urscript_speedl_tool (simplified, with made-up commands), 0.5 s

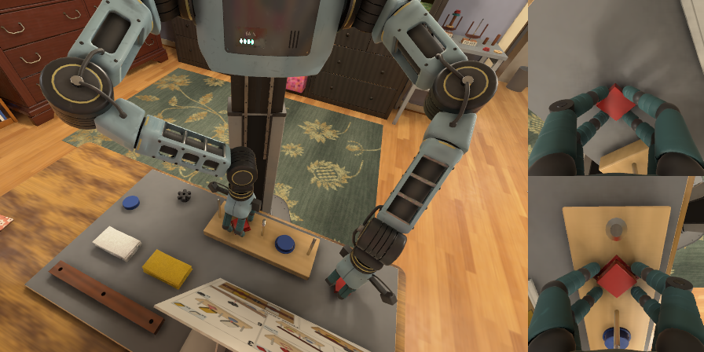R -20 597 382, 0 100 0, 39 1 92, 38, tips 19 -27 131, 19 27 131, -19 28 131, -19 -26 131. L 250 620 229, 0 100 0, -85 0 -53, 16, tips 19 16 131, 19 -17 131, -19 -17 131, -19 17 131. Base. Camera 651, 6 72 69, 100 -8 0

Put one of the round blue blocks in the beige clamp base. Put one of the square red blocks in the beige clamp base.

right: speedl(in_tool([0.000, 0.000, 0.000, 0.00, 0.00, 0.00]), a=5)
right: rq_move(90)
right: set_thumb([0.001, -0.002, 0.003])
right: set_index([0.000, 0.002, 0.003])
right: set_middle([0.000, -0.002, 0.002])
right: set_ring([0.000, -0.002, 0.002])
left: speedl(in_tool([-0.001, 0.000, -0.010, 0.00, 0.00, 0.00]), a=5)
left: rq_move(254)
left: set_thumb([0.000, 0.000, 0.000])
left: set_index([0.000, 0.000, 0.000])
left: set_middle([0.000, -0.002, 0.001])
left: set_ring([0.000, 0.000, 0.000])
set_base([0.000, 0.000, 0.000])
